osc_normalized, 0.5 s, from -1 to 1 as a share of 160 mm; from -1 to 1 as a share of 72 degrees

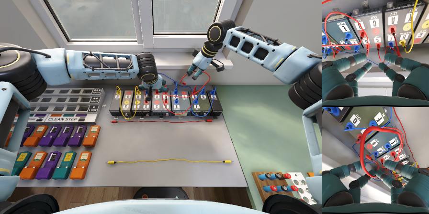R 620 -160 238, 16 20 -97, -79 62 0, 32, tips 19 -24 109, 19 24 109, -19 7 130, -19 -7 130. L 577 27 197, 47 -9 -88, 17 98 -1, 32, tips 19 24 109, 19 -24 109, -19 -16 131, -19 16 131. Base. Head 0 53. Camera 129 0 635, 60 0 -80, 0 -100 0

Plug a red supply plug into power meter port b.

[-0.356, -0.065, 0.194, 0.000, 0.000, 0.000, 0.43, 0.000, 0.000, 0.000, 0.000, 0.000, 0.000, 0.000, 0.000, 0.000, 0.000, 0.000, 0.000, 0.000, 0.000, 0.000, 0.000, 0.000, 0.000, 0.43, 0.000, 0.000, 0.000, 0.000, 0.000, 0.000, 0.000, 0.000, 0.000, 0.000, 0.000, 0.000, 0.000, 0.000, 0.000, 0.000, 0.000]
